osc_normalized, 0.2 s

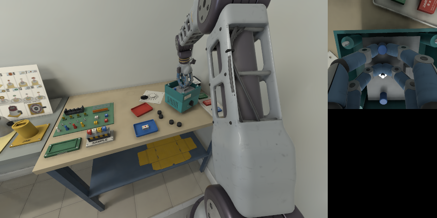R 943 -196 141, 6 -16 -98, -94 -34 0, 7, tips 18 -11 145, 18 12 145, -18 4 145, -18 -5 145. Base. Head -19 39. Camera 320 162 503, 74 -26 -63, -33 -94 0

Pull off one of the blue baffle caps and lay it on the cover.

[0.001, 0.002, 0.027, 0.111, 0.050, 0.002, 1.00, -0.001, -0.043, 0.044, 0.000, 0.044, 0.068, 0.000, 0.044, 0.068, 0.000, -0.043, 0.068, 0.000, 0.000, 0.000, 0.000, 0.000]
